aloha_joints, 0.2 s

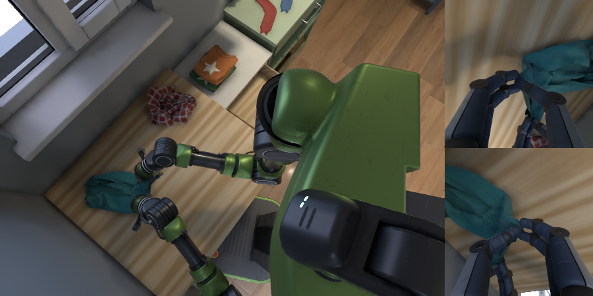R joints -5 -11 117 27 -66 142, 463 -135 858, 12 6 -99, -75 -65 -13, 0, tips 0 -4 140, 12 10 145, -12 5 143. L joints -41 -5 111 -26 -65 -148, 442 -23 857, 14 -1 -99, 97 -19 14, 0, tips 0 2 141, 12 -8 145, -12 -3 143. Torso joints 646. Base. Camera 180 4 1918, 3 -28 -96, -98 -20 3
[-0.721, -0.079, 1.929, -0.445, -1.134, -2.577, 0.00, 0.000, 0.002, 0.141, 0.012, -0.008, 0.145, -0.012, -0.003, 0.143, -0.090, -0.197, 2.047, 0.464, -1.156, 2.471, 0.00, 0.000, -0.004, 0.140, 0.012, 0.010, 0.145, -0.012, 0.005, 0.143, 0.646, 0.000, 0.000, 0.000]

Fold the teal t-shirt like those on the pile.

[-0.715, -0.074, 1.928, -0.446, -1.135, -2.579, 0.00, 0.000, -0.011, 0.133, 0.012, 0.008, 0.137, -0.012, 0.008, 0.138, -0.089, -0.189, 2.044, 0.465, -1.157, 2.477, 0.00, 0.000, 0.010, 0.132, 0.012, -0.006, 0.137, -0.012, -0.006, 0.138, 0.646, 0.000, 0.000, 0.000]
